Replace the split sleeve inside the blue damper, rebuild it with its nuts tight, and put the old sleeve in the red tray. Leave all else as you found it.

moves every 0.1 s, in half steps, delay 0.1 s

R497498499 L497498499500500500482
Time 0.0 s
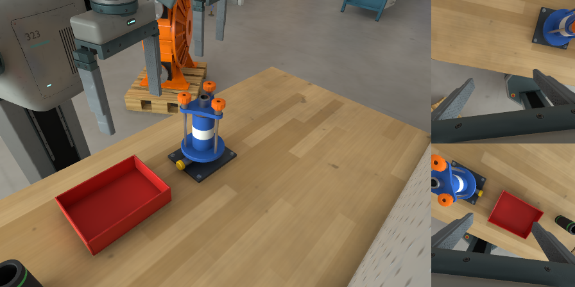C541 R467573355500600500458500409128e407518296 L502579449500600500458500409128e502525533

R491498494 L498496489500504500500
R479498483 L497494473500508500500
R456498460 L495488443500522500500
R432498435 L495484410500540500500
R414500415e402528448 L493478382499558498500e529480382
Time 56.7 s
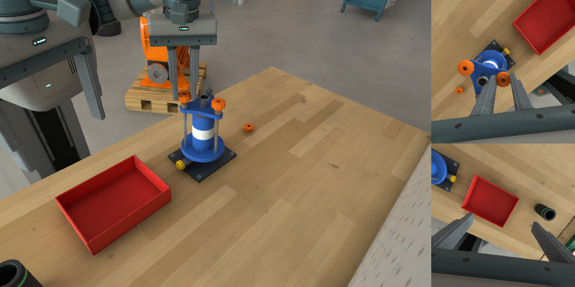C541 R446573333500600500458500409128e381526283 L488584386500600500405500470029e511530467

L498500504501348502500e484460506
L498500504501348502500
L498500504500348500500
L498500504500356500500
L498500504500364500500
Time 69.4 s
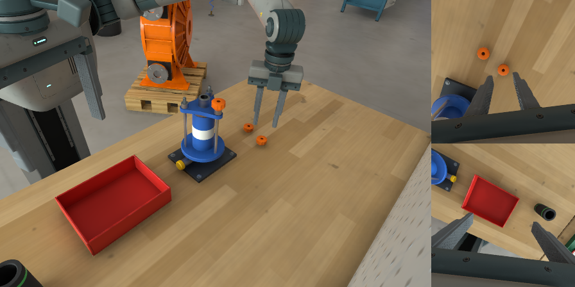C541 R446573333500600500458500409128e380526283 L543613405500600500596500472043e515535486

L474372486500634500500
L469374482502636499500
L460378476502636499500e483460468
L450382469502636499500e480460460
L438392462500634500500e482464455
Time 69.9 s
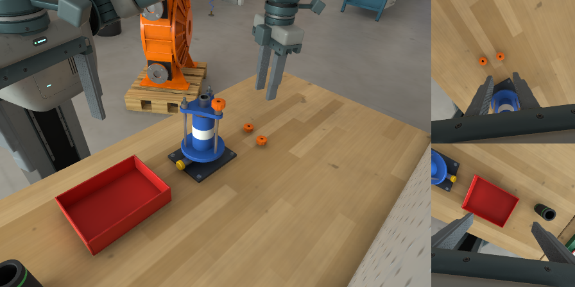C541 R446573333500600500458500409128e381526283 L537586401500600500530500405043e512526484

L426406454500634500500e482472447
L415426446500634500500e483480442
L404450439502636499500e485490435
L400484437502636499500e491506433
L403522438500634500500e499526438
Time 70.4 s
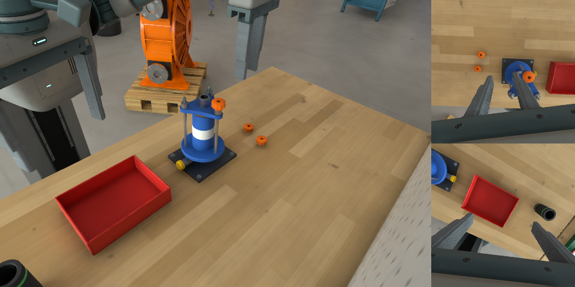C541 R446573333500600500458500409128e381526283 L520570390500600500437500423043e508520474

L421556450500612500500
L447576468500574500500
L474574486498536501500
L489560498
L497538502
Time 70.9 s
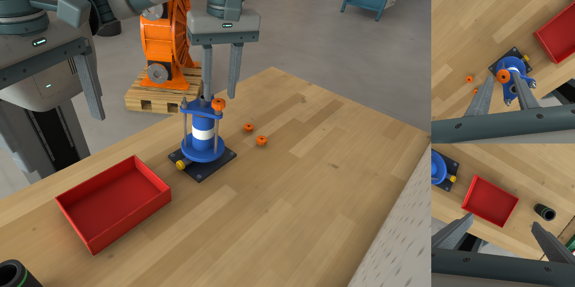C541 R446573333500600500458500409128e381526283 L507582381501600500403501475043e509527465

L498518504500500500500
hold
hold
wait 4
L499496503
hold
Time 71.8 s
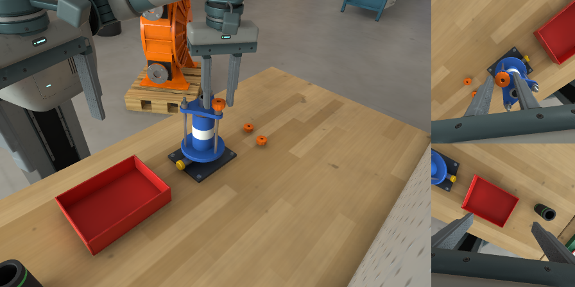C541 R446573333500600500458500409128e381526283 L507585381500600500403500475043e511530465

hold
hold
L499498503500500500460
L499498503500500500460
L498498504500500500470
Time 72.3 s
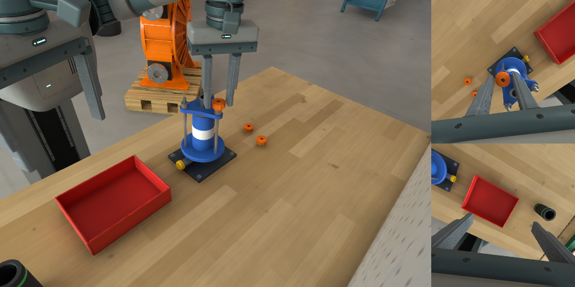C541 R446573333500600500458500409128e381526283 L507585381500600500403500475030e510530465

hold
L498500504500494500500
L498500504500454500500
L497500502498408501500e493482500
L498500501498372501500
L498500501498358501500
